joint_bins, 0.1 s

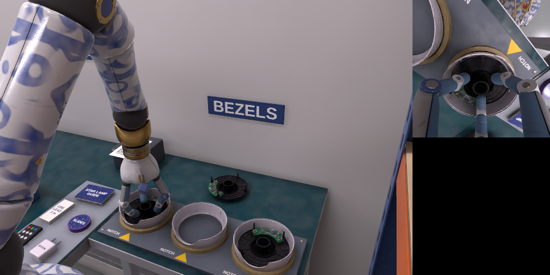R joints 54 31 38 123 -30 36 -69, 414 -139 40, 1 3 -100, 30 95 3, 42, tips 0 -30 146, 24 14 146, -25 14 146. Torso joints 500. Base. Camera -236 -281 557, 88 -3 -47, -6 -100 -6

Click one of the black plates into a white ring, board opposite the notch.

130 126 130 128 130 130 126 20 128 125 129 133 131 130 123 131 130 128 128 128 128
